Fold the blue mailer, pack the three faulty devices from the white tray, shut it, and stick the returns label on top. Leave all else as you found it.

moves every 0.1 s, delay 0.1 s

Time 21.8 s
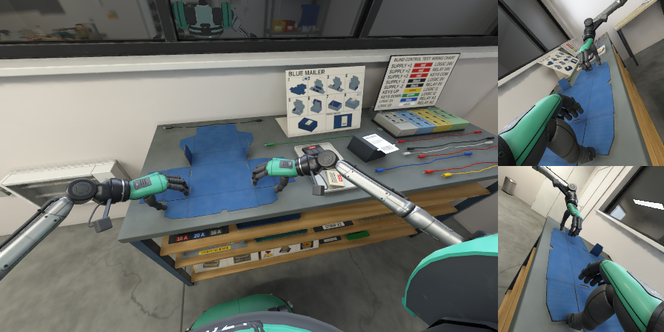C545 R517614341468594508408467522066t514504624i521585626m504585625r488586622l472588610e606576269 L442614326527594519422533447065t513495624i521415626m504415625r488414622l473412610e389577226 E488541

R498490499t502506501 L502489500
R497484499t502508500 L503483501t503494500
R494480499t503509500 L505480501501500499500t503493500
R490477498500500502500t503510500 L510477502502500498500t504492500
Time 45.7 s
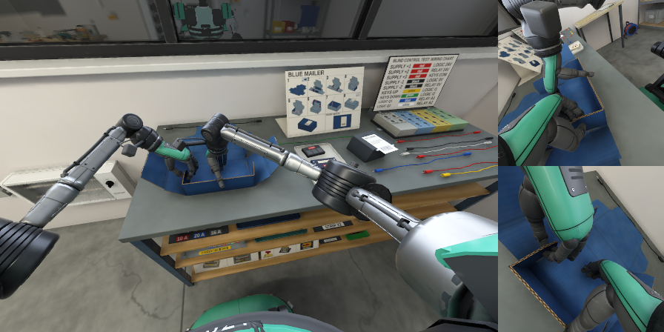C545 R473613350515593468463535586096t517477619i521606624m503603624r487607622l472604602e550567306 L447608347505598483403500474000t516453618i522441623m505438622r488430622l472428609e408567271 E488541

Rt496519506m501505501
Rt496520506m501506501
Rt496520506m502507501
Rt496521506
Rt496523506m502508501 Lt504490495i499507497m500507497
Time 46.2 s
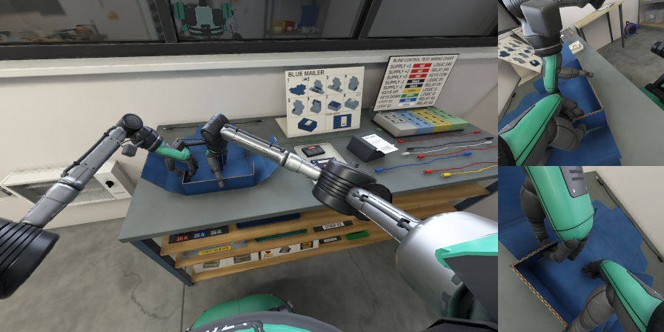C545 R473613350515594468463535586096t516480620i521606624m503603625r487607622l472604602e551567305 L447608347505598483403500474000t515453618i522441623m505438622r488430622l472428609e408567271 E488541

Rt496525507 L499506500t502495498i500503499m500503499
Rt496525506m502508500 L499505501t500501500i501500500m500499500
Rt496526506m502509500 L498503503i500499500r500499500l500499500
Rt496526506 L498501504t501501500i500498500m500499500r500498500l500498500
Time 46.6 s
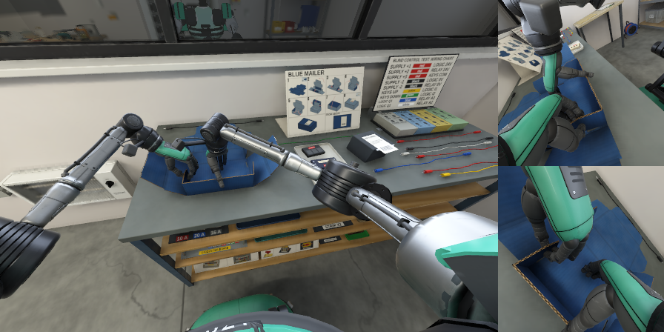C545 R473613350515594468463535586096t516483621i521606624m503604626r487607622l472604602e551567306 L447609347505598482403500474000t514454618i522441623m504437622r488430622l472428609e408567271 E488541

Rt497524505 L499500505t501502500i500498500m500498500r500497500l500497500
Rm503510498 L499501504500499500500t500503500i500497500m500496500r500495500l500495500
Rt497520504m503510498 L497501512504499501500t500503500m500497500r500497500l500497500
L495500523510498503500m500499500r500501500l500501500
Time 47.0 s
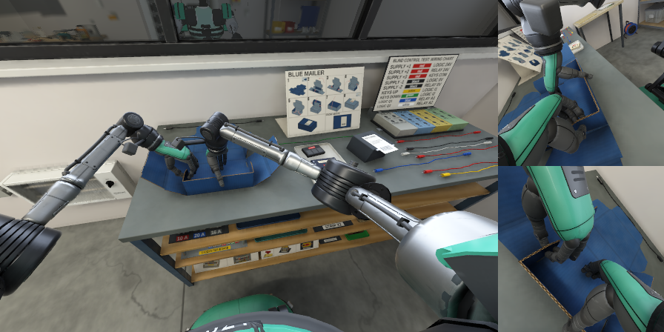C545 R473612350515593467463536586096t514490624i521606624m503605626r487607622l472604602e550567306 L446608347505598482404500474005t515457618i522438623m504435622r488427622l472425609e408567272 E488541

Rt498519503m503510498 L494499532515497505500m500502500r500503500l500503500
Rt499519504 L493500536517496506500r500503500l500503500
L492500538516496505500t500507503i500498501m500500501
Rt499516503 L492500538514497504500t500512505i499496502m500497502
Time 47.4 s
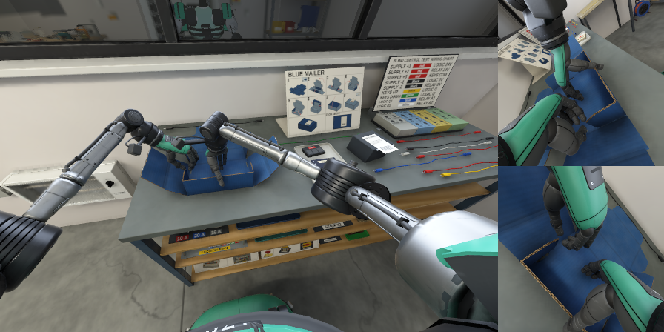C545 R473612350515593467463537586096t514491624i521606624m505608625r487607622l472604602e550567306 L444607359499600501405499469008t515459618i522436623m505435622r488428622l472426609e409566273 E488541

Rt500517503 L492500537510497504500t500513504i499495501m500496502
Rm501505499 L492501535508497503500t500510503i499496501m500496502
Rt500515503 L493501534507497503500t500507502
Rm500504500 L493502532506497502500
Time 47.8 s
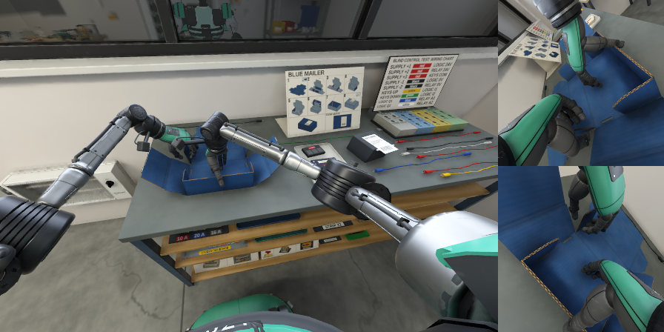C545 R473612350515593467463536586096t514492624i521606624m505609625r487607622l472604602e550567306 L441607374494598517406500465026t515472623i521431625m504431625r488429622l472427609e414562278 E488541

Rt500514503m500503500 L495502523504498502500i500499500
L497503512
Rm500502501
Rm499502501
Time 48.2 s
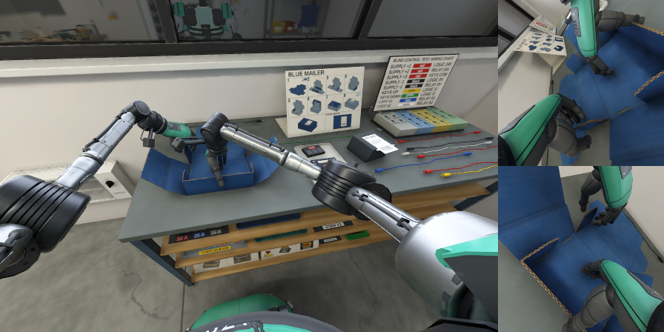C545 R473612350515593468463536586096t515490623i521606624m505609624r487607622l472604602e550567306 L439607382491597522407500462031t514476625i521430625m504430625r488429622l472427609e420557283 E488541

hold
Rt500516503m499501501
hold
Rt501515503 L500503504
Rt500513503m499500501 L500504504
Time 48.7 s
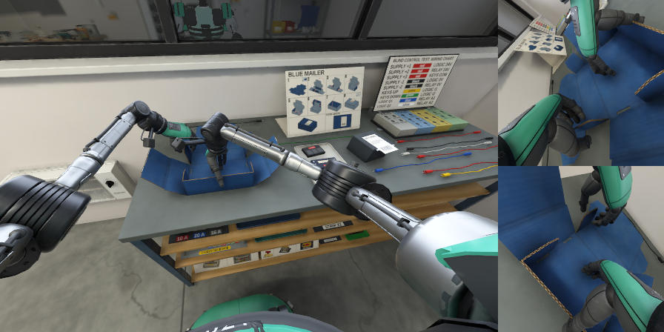C545 R473612350515594468462535586096t515491624i521606624m505608625r487607622l472604602e551567306 L439607382490597523407500462031t514476625i521430625m504430625r488429622l472427609e420557283 E488541

Rt500512503m499500502
Rt500512503
Rt500512503m499500502
hold
Rm498500501
Rt500512503
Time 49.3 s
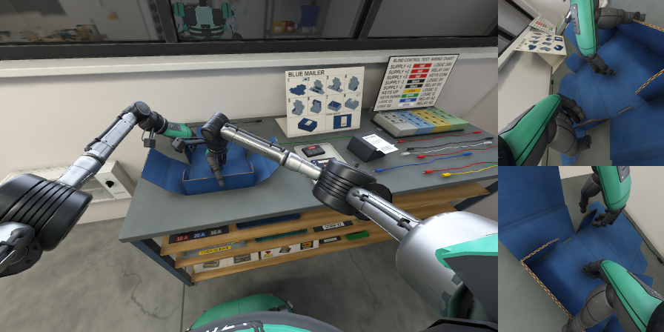C545 R473612350514594468462535586096t515488623i521606624m504607626r487607622l472604602e551567306 L439607383490597522407500462031t514476625i521430625m504430625r488429622l472427609e421557284 E488541

hold
Rm498499501
Rt501511503
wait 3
Rt501512503
hold
Rm498499501 Lt501491501i501504501m499504501
Rt500510502 Lt503480495i501509498m500509497
Lt503479494i501509498m500509497
Rt500509502m498499501 Lt504480492i500509497m500509496
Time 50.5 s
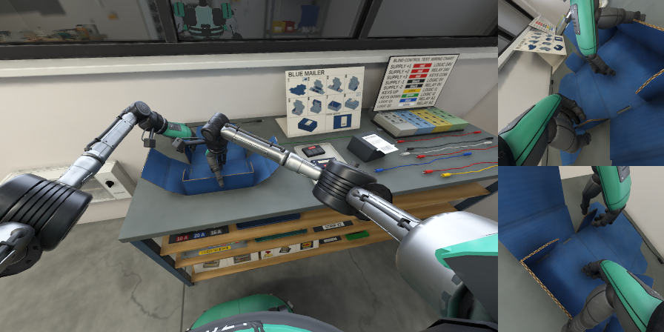C545 R473613350514594469462534586096t515488623i521606624m504607625r487607622l472604602e551567305 L439607383490597522407500462018t516467624i522434625m504434625r488429622l472427609e421557284 E488541

Rt500507502 Lt503483493i500509497m500508496
Rt500506501 Lt503482490i499509497
Rt500505501 Lt503481489i499508497m501508496
Rt500504500m498500501
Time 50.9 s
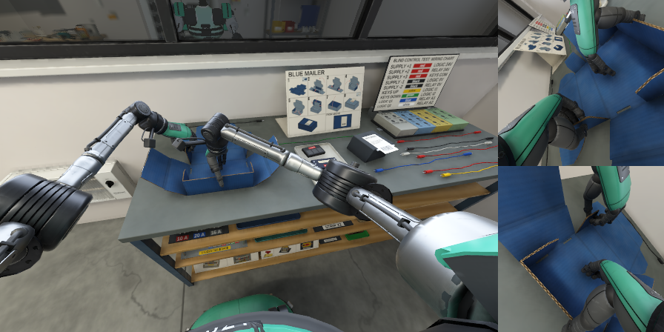C545 R473613350514594469462534586096t515488623i521606624m504606625r487607622l472604602e551567305 L439607383491597522407500462000t518455620i522442623m504438623r488429622l472427609e421557283 E488541

Rt499503500 L500501502500499500500t503483490i499509496
Lm500509496
L499501502
hold
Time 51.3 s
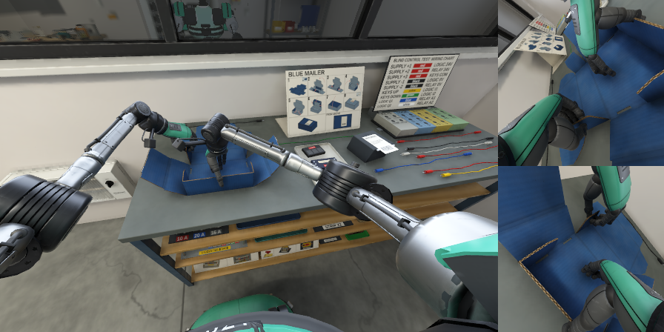C545 R473613350514594469462534586096t516489622i521606624m504606625r487607622l472604602e551568305 L439607382491597523408500462000t518454619i522442623m505438623r488429622l472427609e421557283 E488541

Rm498501502
hold
hold
L500500502
hold
Rm498502502
Rt498503501
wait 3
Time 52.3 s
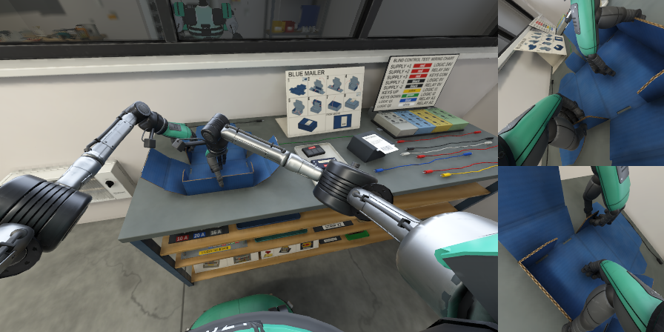C545 R473613350514594470462533586096t515488622i521606624m504606626r487607622l472604602e551568305 L439607382490597523408500462000t518454619i522442623m504438623r488429622l472427609e421557283 E488541

hold
Rm497503501 L500500502
Rt498505501 L501498500500500500500
L503495496502502500500
Rt498504501 L505494491505504501500
Rm498503500 L505494487510504503500
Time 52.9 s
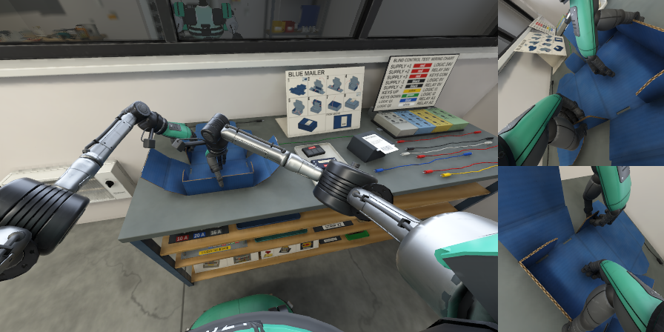C545 R473613350514594470461533586096t515489622i521606624m504606626r487607622l472604602e551568305 L440606381491597524407500463000t518454619i522442623m504438623r488429622l472427609e419559282 E488541

L505496485514504505500e469522469
Rm498504500 L505499484516505506500
L505501484517505505500
L505503485517504505500
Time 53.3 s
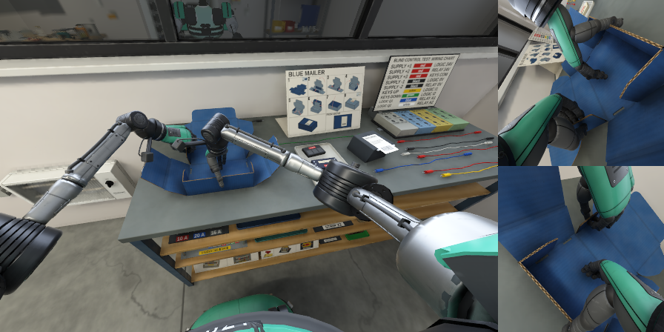C545 R473613350514594469461534586096t515488622i521606624m504605625r487607622l472604602e552568305 L441604376486589543405500469000t518454619i522442623m504439622r488429622l472427609e408568270 E488541

Rm498504501 L504505484517504505500
Rm498504501 L504507483516505505500
L504509481515505504500
Rm498504501 L505511480511504503500
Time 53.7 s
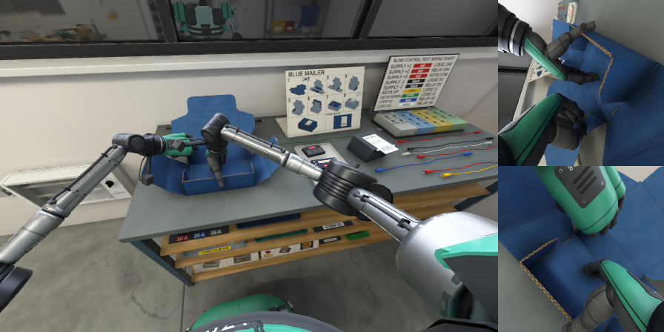C545 R473613350514594469462534586096t515488622i521606624m504606625r487607622l472604602e551568305 L442604371483574565403500474000t518454619i522441623m504440621r488429622l472427609e400574257 E488541

L505513479507502502500
Rm498504501 L505515480503501501500
L504515483
L502511490499501500500
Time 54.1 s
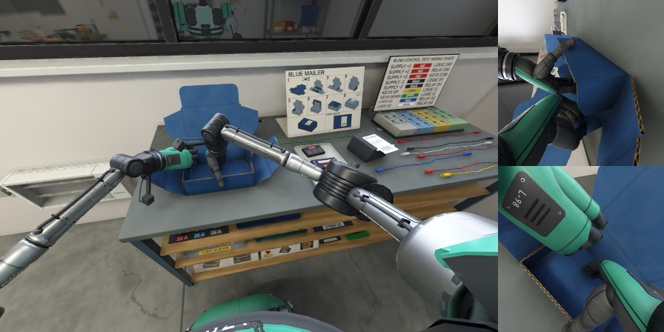C545 R473613350514594469462534586096t515488622i521606624m504606625r487607622l472604602e551568305 L444607363483564575403500478000t517454619i522441623m504441621r488429622l472427609e396578247 E488541

hold
hold
hold
Rm498505501
hold
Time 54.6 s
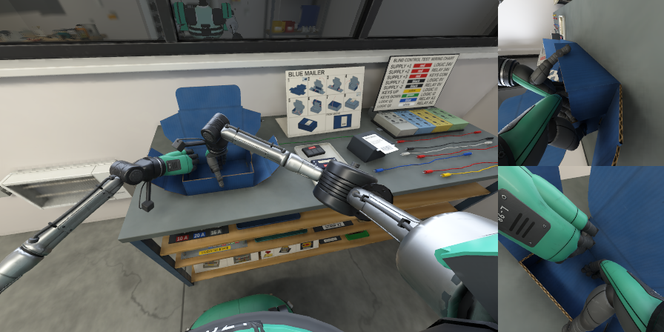C545 R473613350514594469462534586096t515488622i521606624m504606625r487607622l472604602e551568305 L444609361484563576402500478000t517454619i522441623m504441621r488429622l472427609e395578245 E488541

hold
Rt499504501
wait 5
Rm499505500
hold
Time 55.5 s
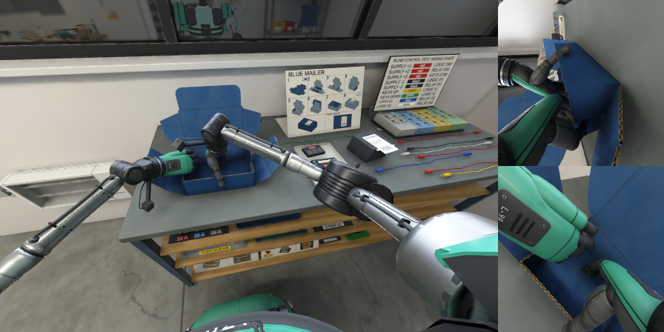C545 R473613350514594469461534586096t515488623i521606624m504606625r487607622l472604602e551568305 L444609361484563576402500478000t517454619i522441623m504441621r488429622l472427609e395578245 E488541

hold
Rt499504500
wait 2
Rt500503501m498506501
hold
Rt499503501
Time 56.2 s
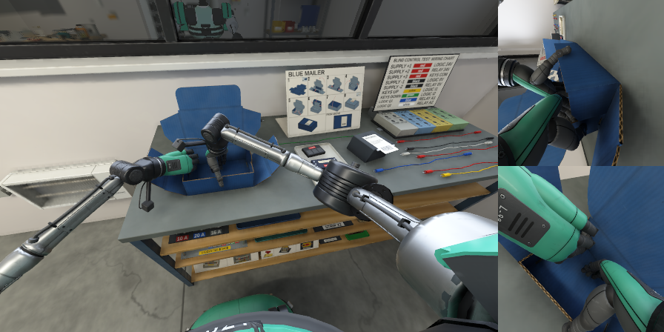C545 R473613350514594470462533586096t516489622i521606624m504605625r487607622l472604602e551568305 L444609361484563576402500478000t517454619i522441623m504441621r488429622l472427609e395578245 E488541

hold
Rm497507500
hold
Rt498504501
Rm497508499
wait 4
L500507497504499501500
L500510495509499502500
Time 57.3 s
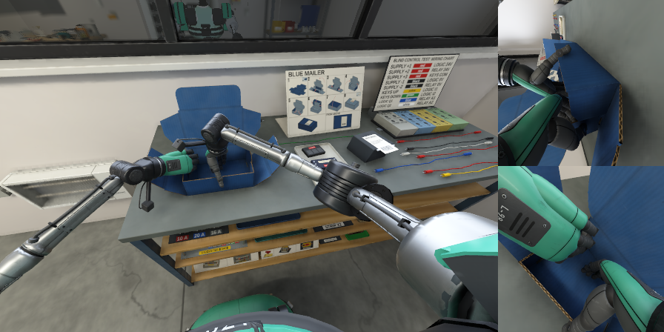C545 R473613350514594470462533586096t515489622i521606624m504606625r487607622l472604602e551568305 L444609361484563576402500478000t517454619i522441623m504441621r488429622l472427609e395578245 E488541

L501512494511500503500
L501510495511500503500
Rm498507500 L501508497506500502500
Rm498507501
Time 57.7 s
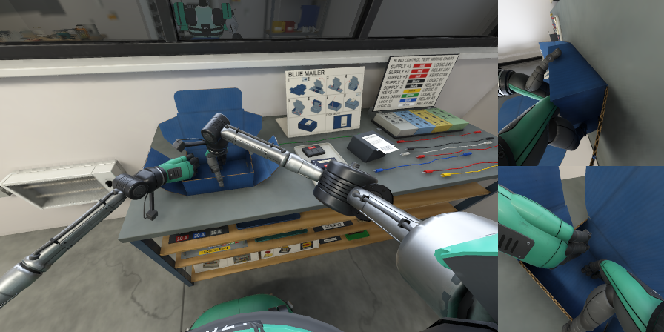C545 R473613350514594469462534586096t515489622i521606624m504606625r487607622l472604602e551568305 L444610360481550585403501478000t517454619i522441623m504441621r488429622l472427609e395581239 E488541

hold
hold
Rm497508500
hold
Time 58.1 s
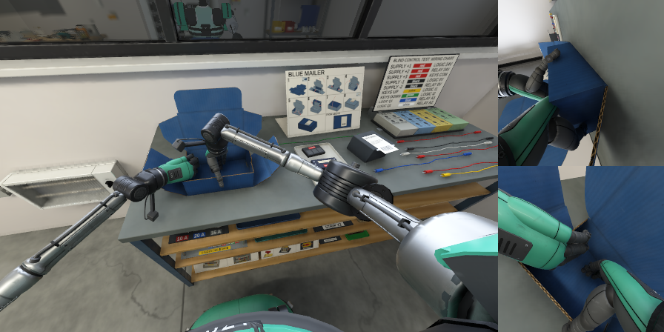C545 R473613350514594470462533586096t515489622i521606624m504606626r487607622l472604602e551568305 L444610360481549585403500477000t517454619i522441623m504441621r488429622l472427609e395581239 E488541

hold
R505508498t499506502i500497501m498505499r500499500l500499500
R505500497t499508503i500488502m500495500r500494500l500495503
R505488497495500498500t500507502i500484501m500487500r500489500l500492504
R505475497497498499500t499504501i500487500r500489500 L500508497
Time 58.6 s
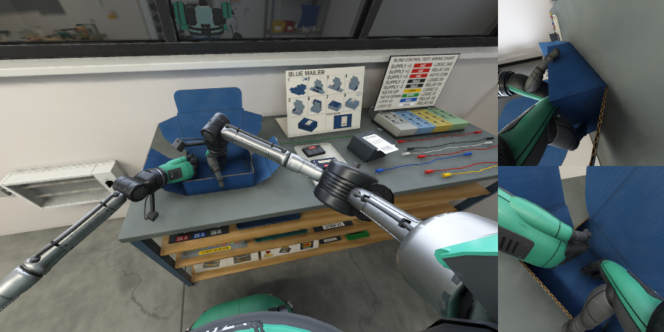C545 R473612349515594468462535586096t516491624i521601625m504608625r488604622l472602603e552568305 L444610359481550585403501478000t517454619i522441623m504441621r488429622l472427609e396581238 E488541

R507463499t499500500i500496500m500489500r500489500l500493503
R510458500499497500500i500496500m500489500r500490500l500493503
R516456503500495501500t500507501i500496500m500500499r500494500l500494502
R522460505501492503500t500502500i500498500m500499500r500500499l501495501
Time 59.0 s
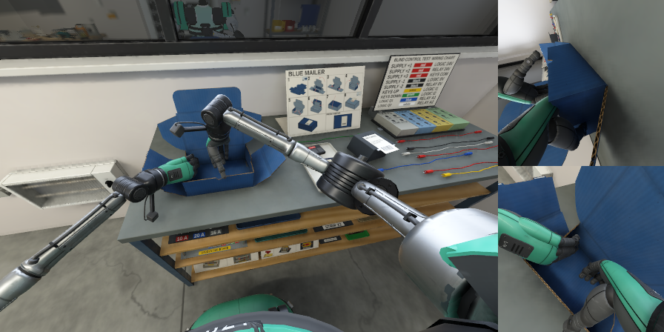C545 R477599348516593467460537584080t515494625i521589625m504590625r488589622l472593608e554563307 L444610359481550585403501478000t518454619i522441623m504441621r488429622l472427609e395581238 E488541

R525470507502487505500t500506499i500499500m500497500r500499500
R524480507503484506500t500508499e529494500
R522488507504482506500t500510500r500498500
R521491507504482506500t500505501i500496500m500497500
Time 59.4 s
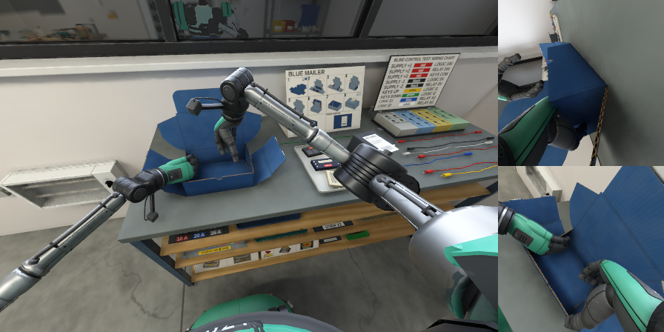C545 R486586351515595473444531577069t515502624i521586625m504587625r488587622l473588609e563560308 L444610359481550585403501478000t518454619i522441623m504441621r488429622l472427609e395581238 E488541

R520493507503482507500t500501500i500499500m500499500
R520494507503482507500t500503500i500498500
R521494508504482507500t500511499i500496500m500498500
R521495507504483507500t500501500i500502500m500501500
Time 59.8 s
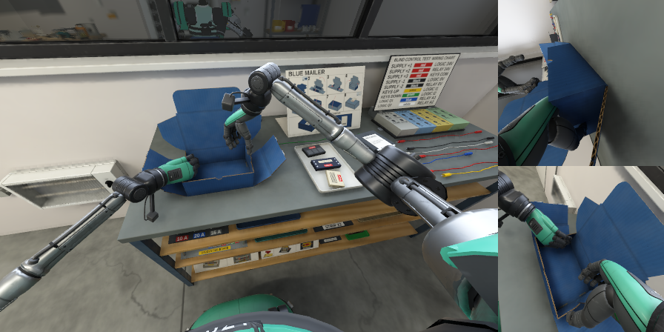C545 R495582354512598482423520561062t515507625i521584625m504585625r488586622l473588609e574560306 L444610359481550585403501478000t518454619i522441623m504441621r488429622l472427609e395581238 E488541

R520494507504483507500i500503500m500501500
R520494507504482507500t500495500
R521494508504482506500
R522495508504482506500
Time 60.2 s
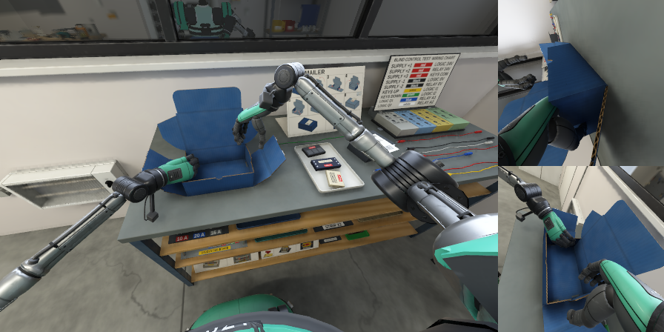C545 R503579357505599491409508540061t515509625i521585625m504585625r488586622l473588609e581561303 L444610359481550585403501478000t518454619i522441623m504441621r488429622l472427609e395581238 E488541

R524495507504482507500
R528497508504483508500
R535499508504484509500
R542503508503486510500
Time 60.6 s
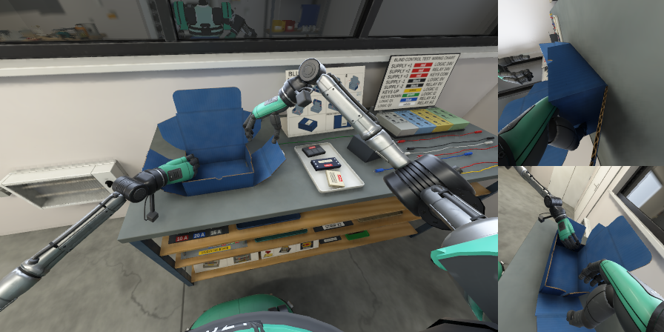C545 R513577361496600498401497516062t515508625i521585625m504585625r488586621l473588609e587561300 L444610359481550585403501478000t518454619i522441623m504441621r488429622l472427609e395581238 E488541

R547508506502492509500
R549513505502499509500
R547518503501503508500
R542523502500504508500
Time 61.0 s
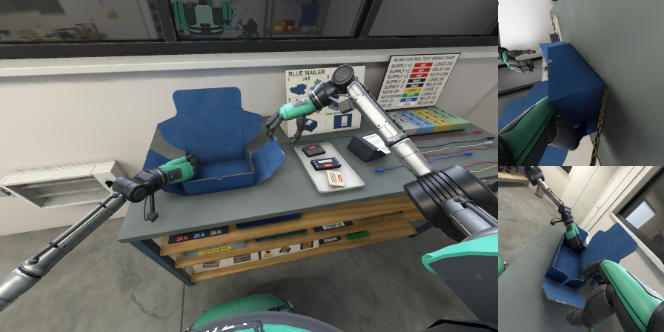C545 R532580364483598501402483504062t515508625i521585625m504585625r488586621l473588609e595563293 L444610359481550585403501478000t518454619i522441623m504441621r488429622l472427609e395581238 E488541

R533529502500505507500
R522533502500506507500
R507533501500503506500e504510488
R496529500500500504500
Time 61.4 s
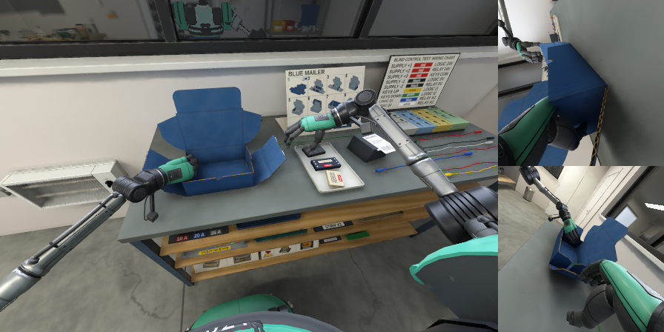C545 R546592365472596503405471510062t515508625i521585625m504585625r488586621l473588609e602567285 L444610359481550585403501478000t518454619i522441623m504441621r488429622l472427609e395581238 E488541

R493518500
hold
R499501499501500500500
L499508499501500501500
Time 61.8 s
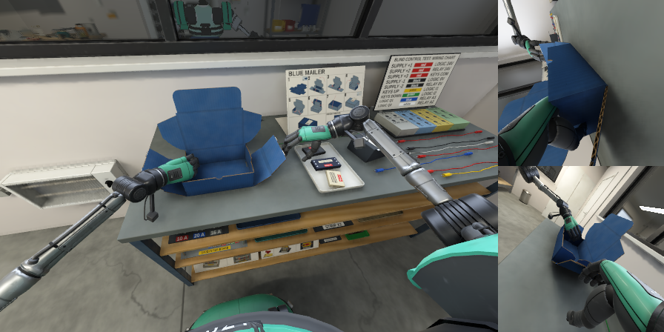C545 R544599364468595503406468510062t515508625i521585625m504585625r488586621l473588609e601569284 L444610359481550585403501478000t518454619i522441623m504441621r488429622l472427609e395581238 E488541

R500500500
hold
hold
R499500501
hold
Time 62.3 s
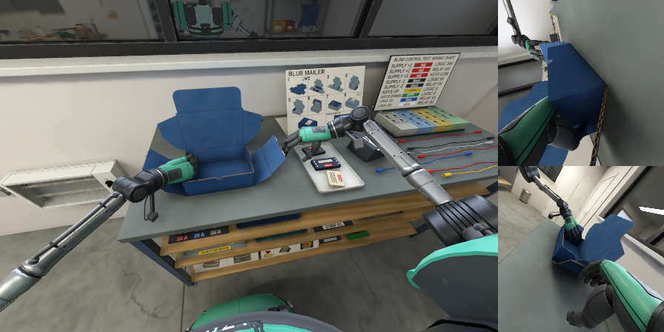C545 R544599364468595504406468510062t515508625i521585625m504585625r488586621l473588609e601569283 L444610359481549585403501478000t518454619i522441623m504441621r488429622l472427609e395581238 E488541

R499500501
hold
hold
hold
R488496502499496503500
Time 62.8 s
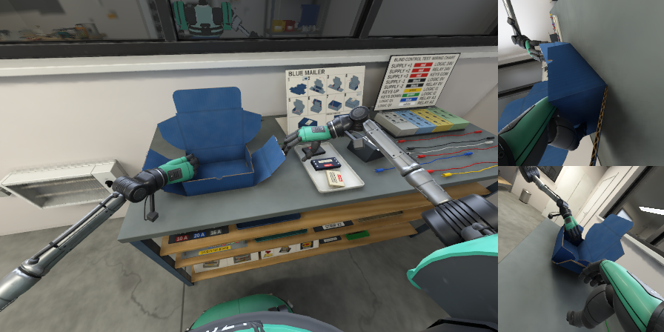C545 R544599365468595504406468510062t515508625i521585625m504585625r488586621l473588609e601569283 L444610359481549585403501478000t518454619i522441623m504441621r488429622l472427609e395581238 E488541

R476493504499492506500
R468490505500490507500
R467488504500490506500
R467486503500491505500
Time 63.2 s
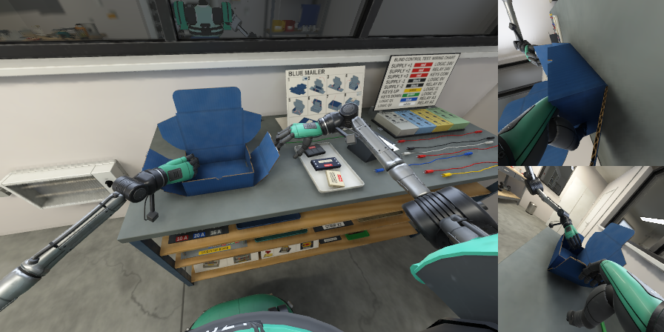C545 R534596366460592500408460500062t515508625i521585625m504585625r488586621l473588609e595570288 L444610359481549585403501478000t518454619i522441623m504441621r488429622l472427609e395581238 E488541

R467486503500492504500
R467489502500492503500
R467492501500492503500
R468497500500493502500
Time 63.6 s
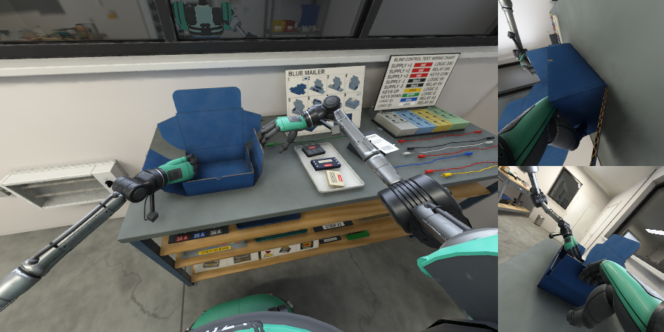C545 R520591366456590494411455489062t515508625i521585625m504585625r488586621l473588609e585570296 L444610359481549585403501478000t518454619i522441623m504441621r488429622l472427609e395581238 E488541

R469501499500495501500
R471507497500497500500
R473512496500498501500
R476516496
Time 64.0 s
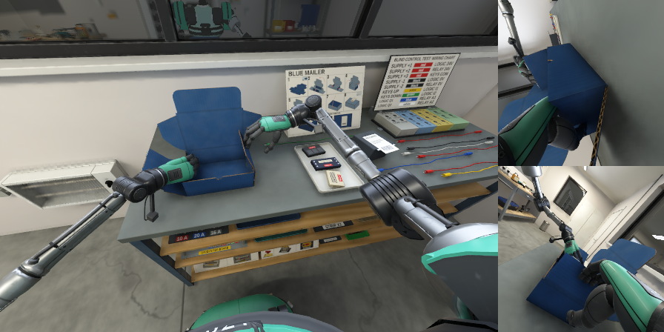C545 R508592365455589491413454483062t515508625i521585625m504585625r488586621l473588609e576569300 L444610359481549585403501478000t518454619i522441623m504441621r488429622l472427609e395581238 E488541

R479519497499500501500
R483521497499500501500
R486522498500500501500
R491523500500500501500
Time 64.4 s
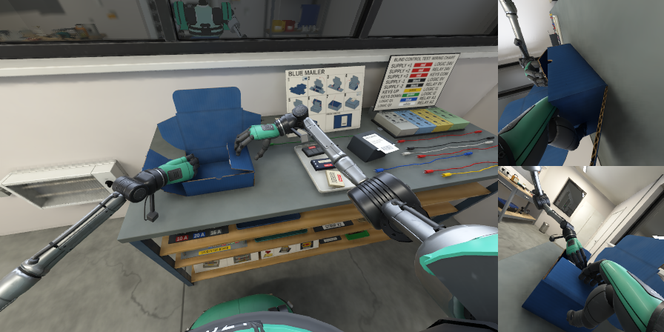C545 R500600364453588490414452483061t515508625i521585625m504584625r488586621l473588609e571572299 L444610359481549585403501478000t518454619i522441623m504441621r488429622l472427609e395581238 E488541

R494522501m500502501
R497514502
hold
hold
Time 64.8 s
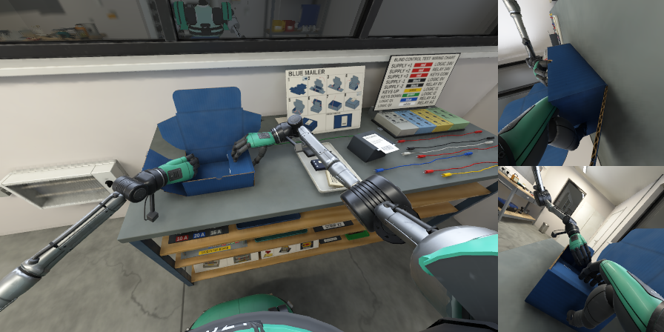C545 R498607364452587489415451483063t515508625i521585625m504586626r488586621l473588609e568574299 L444610359481549585403501478000t518454619i522441623m504441621r488429622l472427609e395581238 E488541

hold
R497504502505501494500t500505500r500495500l500494500e506498500
R495508503510501489500
R495509504513501487500r500495500l500495500
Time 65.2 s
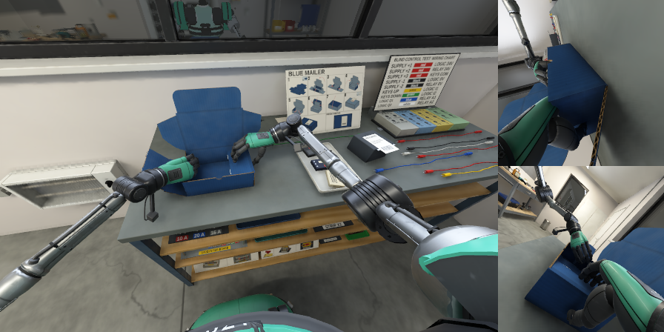C545 R497608365457590494412457481060t515511625i521586625m504587626r488583622l473584609e569574299 L444610359481549585403501478000t518454619i522441623m504441621r488429622l472427609e395581238 E488541

R496508505513501486500t500499500i500499500r500498500l499500500
R496508505513502486500t500506499i500495500m500498499
R496507506513503486500m500497499
R498508506512504486500t500507499i500495500r500499500l500499500
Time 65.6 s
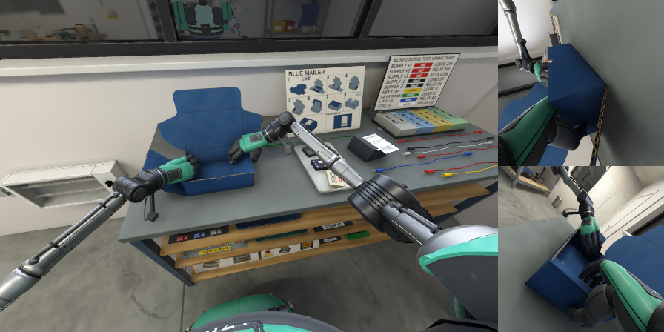C545 R496611367475596512405479477056t515514624i521585625m504585625r488580622l472582609e571573299 L444610359481549585403501478000t518454619i522441623m504441621r488429622l472427609e395581238 E488541

R498507507512504486500t500505500i500495500m500497500r500498500l500498500
R499506507513504487500t500504500i500494500m500497500r500497500l500497500
R499505507512504489500t500503500m500497500r500497500
R501503507511503493500t500504500i499495500m500497500r500497500l500497500
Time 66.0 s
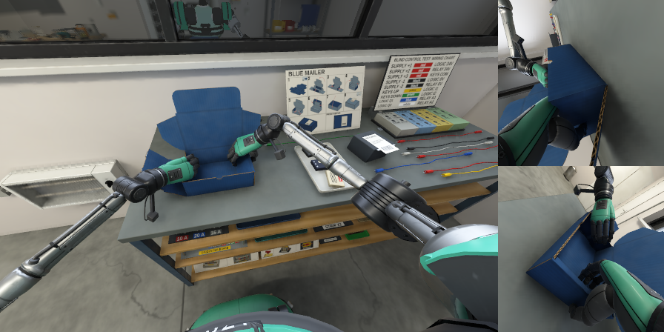C545 R496613370495595530402501481047t516519624i521581625m504582625r488578622l472580609e573572299 L444610359481549585403501478000t518453619i522441623m504441621r488429622l472427609e395581238 E488541

R501502507510502497500t500504500i499495500m500497500r500497500l500497500
R503501505506500500500t500504500
R504500502502499503500t500503500i500495500m500497500r500497500l501497500
R505499501500498504500t500503500i500495500r500497500
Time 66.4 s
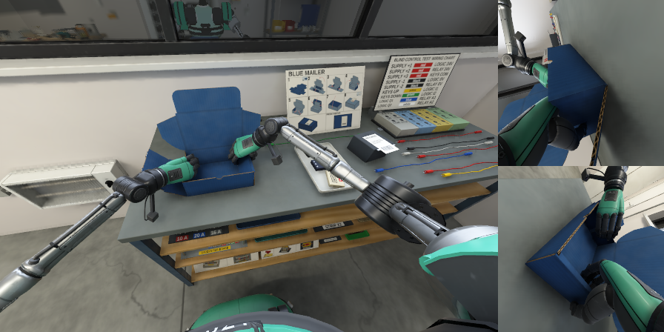C545 R497614373499591541402506483039t516524624i521578625m504578625r488575622l472577609e575573298 L444610359481549585403501478000t518453619i522441623m504441621r488429622l472427609e395581238 E488541

R505499501499498504500t500503499i500494499m500497500r500497500l500497500
R504499501498498505500i500493499r500498500
R503500501t500502499m500498500r500498500l500498500
hold
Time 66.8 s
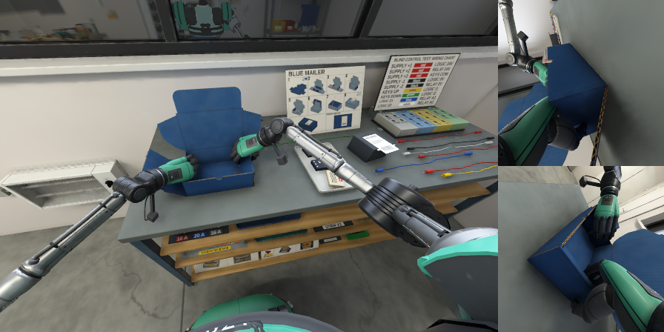C545 R499614373492591540402500480033t516527623i521576625m504575625r488571622l472573609e577574297 L444610359481549585403501478000t518453619i522441623m504441621r488429622l472427609e395581238 E488541

Rt499501500m500499500l500499500
R500500500t500502500i500494499m500499500r500499500l500499500 L500500500500500500500
Rt500504500i500493499m500498500l500499500
Rt500505499i500493499m500498499r500499500l500499500
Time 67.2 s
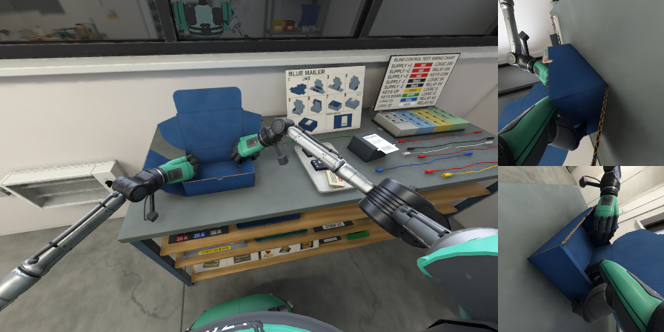C545 R499614373492592539402500480030t516528623i521574625m504574625r488570622l472572609e577574296 L445609358481550584402501478000t518453619i522441623m504441621r488429622l472427609e395581238 E488541

Rt500507499i499493500m500497500r500499500l500498500
Rt501508498i499493499r500498500
Rt501509498i500492499m500497500l500498500
R499500500t502511497i500492498m500496499r500497500l500497500
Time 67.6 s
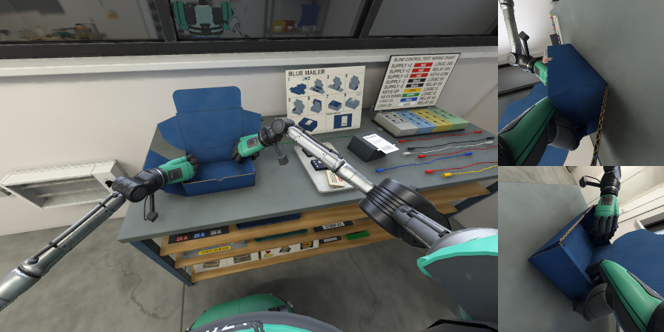C545 R499614373492592539402500480024t515531623i521571625m504571625r488568621l472570609e577574296 L445610359481550585402501478000t518453619i522441623m504441621r488429622l472427609e395581238 E488541

Rt502511497i500491498
Rt502512496 L499503500
R500499500500499501500t502514496i500491498 L498507499501500501500
R501499500500498502500t502515496i500490498m500497500 L497509498502500501500
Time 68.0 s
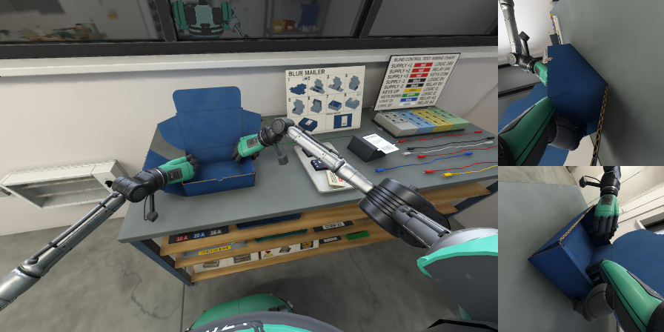C545 R499614373492592539402500480022t515532623i521570625m504569624r488566622l472568609e577574296 L445610359481549585402501478000t518453619i522441623m504441621r488429622l472427609e395581238 E488541

R502500500500498503500t502516495r500497499 L498509498
R501500500499498504500t502516495i499488497m500495499l500499500
R501500500499498504500t502517494i499486497m500494498l500498500
R500499500499498504500t502518494i499485497 L498509499501500501500
